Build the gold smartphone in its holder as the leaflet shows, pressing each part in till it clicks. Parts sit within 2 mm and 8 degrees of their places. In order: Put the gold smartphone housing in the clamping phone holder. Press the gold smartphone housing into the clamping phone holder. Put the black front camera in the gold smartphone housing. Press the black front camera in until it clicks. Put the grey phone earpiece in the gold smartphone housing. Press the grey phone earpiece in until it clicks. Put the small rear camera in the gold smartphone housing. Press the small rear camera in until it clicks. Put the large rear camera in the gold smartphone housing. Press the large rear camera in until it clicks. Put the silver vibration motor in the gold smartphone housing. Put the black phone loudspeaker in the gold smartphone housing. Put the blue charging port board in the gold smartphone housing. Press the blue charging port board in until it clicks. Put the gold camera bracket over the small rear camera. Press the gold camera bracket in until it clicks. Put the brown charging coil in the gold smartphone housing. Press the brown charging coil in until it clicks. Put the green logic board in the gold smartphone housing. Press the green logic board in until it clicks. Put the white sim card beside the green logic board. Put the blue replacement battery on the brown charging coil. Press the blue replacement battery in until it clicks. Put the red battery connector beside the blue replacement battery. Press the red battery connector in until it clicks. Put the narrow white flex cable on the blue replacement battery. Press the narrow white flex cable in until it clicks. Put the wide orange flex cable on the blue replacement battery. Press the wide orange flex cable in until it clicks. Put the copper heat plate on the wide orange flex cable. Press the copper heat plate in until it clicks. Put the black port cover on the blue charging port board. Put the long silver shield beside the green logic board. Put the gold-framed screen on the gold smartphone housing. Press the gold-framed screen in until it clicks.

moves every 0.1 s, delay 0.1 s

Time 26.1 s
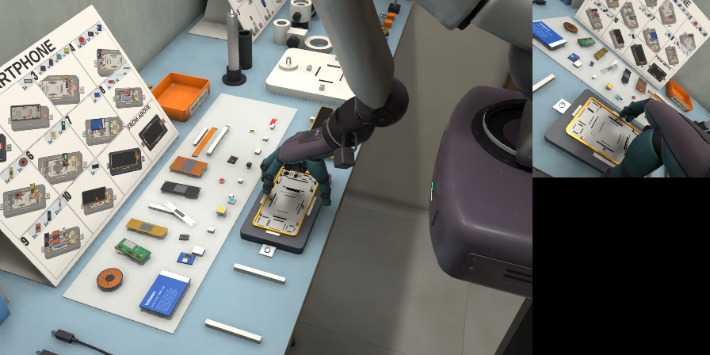C541 R520658419500600500406500533090t515494624i524599625m506599625r490540566l479539559e507529408

R522507492
R511509496
R503508499
R501506500
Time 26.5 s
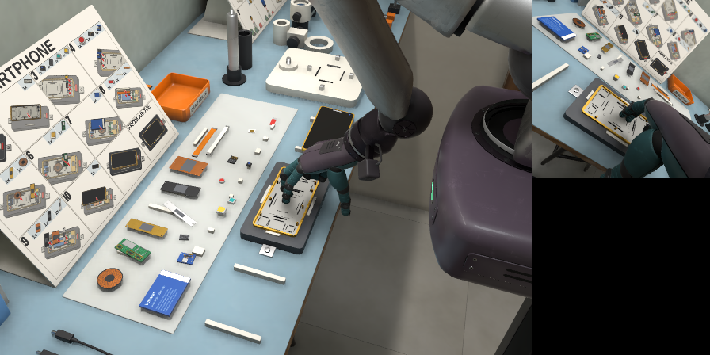C541 R524660417499600501406499533090t515494624i524599625m506599625r490540566l479539559e506535411

R501505500
R501503500
R501498500
R501492499
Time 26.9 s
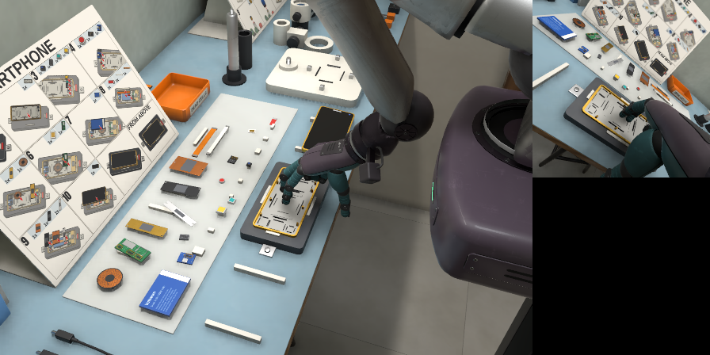C541 R524661417499600501406498533090t515494624i524599625m506600625r490540566l479539559e506536411

R501483500m500500501
R501478500e506473489
R501483500
hold
